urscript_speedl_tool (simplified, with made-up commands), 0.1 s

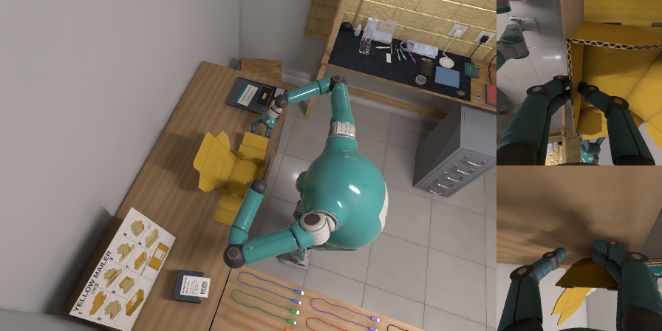R 99 1469 955, -52 70 -49, 70 1 -72, 40, tips 0 -29 145, 12 28 147, -12 28 147. L 91 1460 657, 0 91 41, -93 -15 33, 0, tips 0 4 144, 12 -9 146, -12 -9 147. Base. Camera 1510, 3 88 47, 100 -4 0

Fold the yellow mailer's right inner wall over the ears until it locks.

right: speedl(in_tool([-0.069, 0.022, -0.003, 0.00, -0.07, 0.03]), a=5)
right: rq_move(174)
right: set_thumb([0.000, 0.000, 0.000])
right: set_index([0.000, 0.000, 0.000])
right: set_middle([0.000, 0.000, 0.000])
left: speedl(in_tool([0.000, -0.002, 0.018, 0.02, 0.27, 0.03]), a=5)
left: rq_move(255)
left: set_thumb([0.000, 0.000, 0.000])
left: set_index([0.000, 0.000, 0.000])
left: set_middle([0.000, 0.000, 0.000])
set_base([0.000, 0.000, 0.00])
